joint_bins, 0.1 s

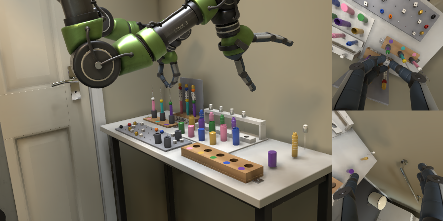R joints 16 2 118 9 -104 13, 578 -349 300, 78 -24 -58, 47 -39 79, 126, tips 0 -75 146, 12 74 147, -12 74 147. L joints -5 37 52 -35 -107 -67, 654 225 181, 0 -2 -100, -39 92 -2, 3, tips 0 11 145, 12 -12 146, -12 -6 145. Torso joints 779. Base. Camera -174 -952 416, 55 80 -24, 81 -58 -7

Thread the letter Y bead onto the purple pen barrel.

128 128 128 128 128 128 255 128 128 128 128 128 128 128 128 128 128 129 121 128 133 131 0 128 128 128 128 128 128 128 128 128 128 128 128 128
